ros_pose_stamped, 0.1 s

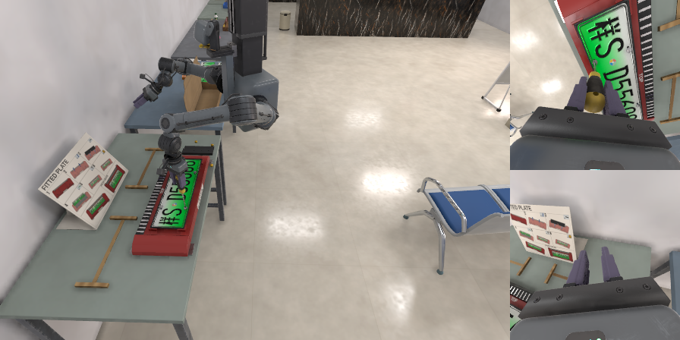R 515 -342 326, 84 -10 -53, -11 -99 0, 26. L 484 285 240, -1 0 -100, 48 -88 0, 31. Base. Camera 638 1234 1100, -37 -66 -66, -88 48 1
right_pose: {position: {x: 0.5146, y: -0.3416, z: 0.3262}, orientation: {x: 0.873, y: -0.050, z: 0.484, w: 0.027}}
right_gripper: {position: 0.0258}
left_pose: {position: {x: 0.4841, y: 0.2848, z: 0.2402}, orientation: {x: 0.968, y: 0.249, z: -0.004, w: 0.000}}
left_gripper: {position: 0.0311}
base: {forward: 0.0000, left: 0.0000, turn_left: 0.000}

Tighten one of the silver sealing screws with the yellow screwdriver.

right_pose: {position: {x: 0.5145, y: -0.3419, z: 0.3263}, orientation: {x: 0.873, y: -0.049, z: 0.485, w: 0.027}}
left_pose: {position: {x: 0.4840, y: 0.2847, z: 0.2372}, orientation: {x: 0.969, y: 0.249, z: -0.002, w: 0.000}}
left_gripper: {position: 0.0218}
